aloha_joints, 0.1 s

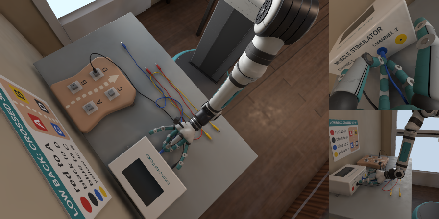R joints -23 77 92 -144 61 -7, 729 141 39, 93 -17 -33, -32 6 -94, 4, tips 0 -6 142, 89 -29 145, 7 10 146, -7 10 146, -91 -29 145. Torso joints 760. Base. Camera 828 104 804, -29 -10 -95, -64 76 11
[-0.396, 1.338, 1.599, -2.512, 1.067, -0.127, 0.03, 0.000, -0.006, 0.142, 0.089, -0.029, 0.145, 0.007, 0.010, 0.146, -0.007, 0.010, 0.146, -0.091, -0.029, 0.145, 0.760, 0.000, 0.000, 0.000]

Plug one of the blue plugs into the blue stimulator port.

[-0.387, 1.343, 1.578, -2.515, 1.055, -0.134, 0.00, 0.000, -0.006, 0.143, 0.089, -0.029, 0.145, 0.004, 0.006, 0.144, -0.005, 0.006, 0.144, -0.090, -0.029, 0.145, 0.760, 0.000, 0.000, 0.000]
